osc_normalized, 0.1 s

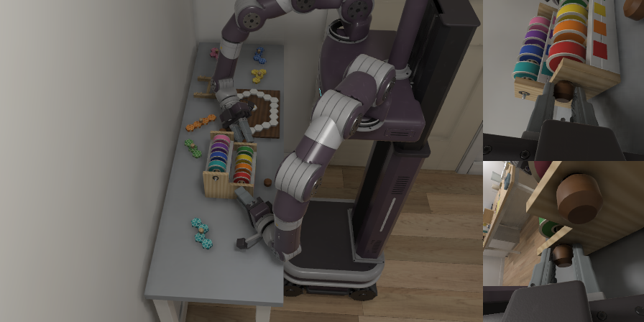R 366 57 56, -41 81 -42, 71 -1 -71, 24. L 366 276 55, 58 -81 -11, -18 0 -98, 24. Base. Camera 310 1069 1106, 5 -66 -75, -100 -7 0

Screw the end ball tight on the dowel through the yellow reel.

[-0.002, 0.000, -0.002, 0.003, 0.096, -0.008, 0.60, 0.000, 0.000, 0.000, 0.000, 0.000, 0.000, 0.61, 0.000, 0.000, 0.000]
